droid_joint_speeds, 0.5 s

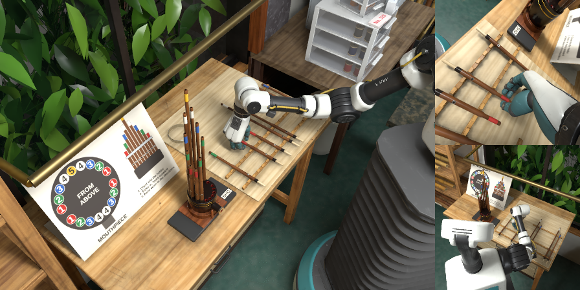R joints 23 24 82 32 -94 -43, 460 -384 32, -30 -26 -92, 69 60 -40, 14, tips 15 32 124, 24 61 125, 6 61 125, -10 40 66, -21 39 59. Torso joints 360. Base. Camera 737 535 1136, -13 -64 -76, -98 19 0

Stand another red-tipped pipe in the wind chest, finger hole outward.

[0.00, 0.00, -0.02, 0.00, 0.01, -0.01, 0.95, 0.000, 0.010, 0.000, 0.000, -0.008, 0.000, 0.000, -0.010, 0.000, 0.000, 0.000, 0.000, 0.000, 0.000, 0.000, 0.000, 0.000, 0.000, 0.000]
